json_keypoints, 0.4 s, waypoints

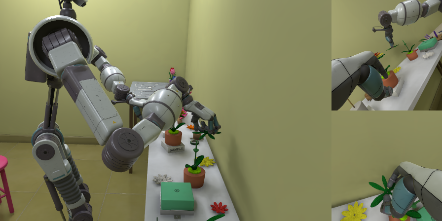R 613 -326 198, 23 5 -97, 54 -84 8, 14, tips 24 33 133, 26 81 136, 9 55 86. L 442 40 135, 34 -43 -84, -52 66 -54, 16, tips 21 -33 153, 23 -83 155, 9 -54 93. Camera 31 -1378 692, 32 89 -31, 95 -32 4
{"right": {"points": [585.2, -331.6, 314.8, 603.6, -311.4, 196.7, 621.8, -339.8, 199.5], "thumb": [23.7, 33.5, 133.2], "index": [25.8, 80.7, 135.6], "middle": [8.6, 54.6, 85.7]}, "left": {"points": [401.4, 91.0, 235.3, 432.6, 51.6, 124.9, 451.1, 27.9, 144.4], "thumb": [21.2, -32.8, 153.0], "index": [22.7, -83.5, 154.8], "middle": [8.8, -54.5, 93.0]}}

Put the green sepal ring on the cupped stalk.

{"right": {"points": [563.3, -399.9, 364.1, 577.1, -387.2, 244.5, 594.0, -413.5, 247.8], "thumb": [24.0, 34.7, 132.4], "index": [25.9, 79.2, 135.0], "middle": [8.6, 54.6, 86.2]}, "left": {"points": [401.3, 90.9, 234.9, 432.5, 51.5, 124.5, 450.9, 28.0, 143.8], "thumb": [21.3, -33.4, 153.1], "index": [22.5, -83.2, 154.7], "middle": [8.7, -54.5, 92.6]}}
